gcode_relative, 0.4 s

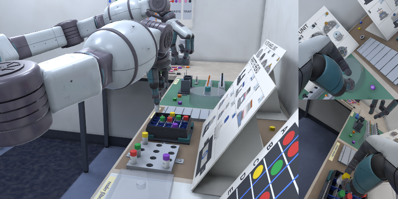R 699 354 120, 0 5 -100, 4 100 5, 2, tips 21 42 153, 24 74 155, 9 55 79. L 722 675 201, -1 0 -100, -97 25 1, 1, tips 21 -42 153, 24 -73 155, 9 -55 93. Camera 906 -564 407, -24 92 -30, 97 25 0

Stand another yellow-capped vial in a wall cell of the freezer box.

T1 G91 G1 X-0.5 Y2.6 Z-6.5 A0.0 B0.0 C0.0 S0.5
T2 G91 G1 X-0.1 Y0.1 Z0.0 A0.0 B0.0 C0.0 S0.7
